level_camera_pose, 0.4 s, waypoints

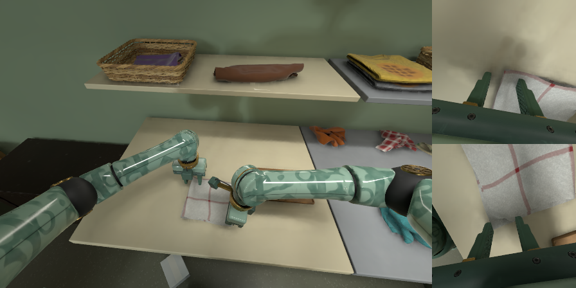R 47 548 218, -16 98 7, 24 -3 97, 39. L -89 572 355, 1 100 0, 99 -1 -10, 44. Base. Head 6 46. Camera 1406, 0 72 70, 100 0 0
R512637304484598507524497597039 L478643339501600500599499490044 B500500500 E500500

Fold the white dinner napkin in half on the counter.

R511638306490599505494494600033 L478644339501600500599499490044
